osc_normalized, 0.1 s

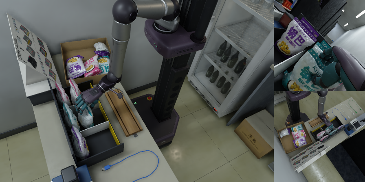R 605 206 969, 48 5 -88, 82 33 47, 44, tips 15 15 124, 21 74 125, 4 75 125, -13 75 121, -28 77 109. Base. Camera 683 838 1896, -32 -55 -77, -90 42 8

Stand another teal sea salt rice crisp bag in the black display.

[-0.011, -0.002, 0.060, 0.000, 0.000, 0.000, 0.03, 0.000, 0.000, 0.000, 0.002, 0.008, 0.002, 0.000, 0.008, -0.001, 0.001, 0.008, 0.000, 0.000, 0.006, 0.000, 0.000, 0.000, 0.000]
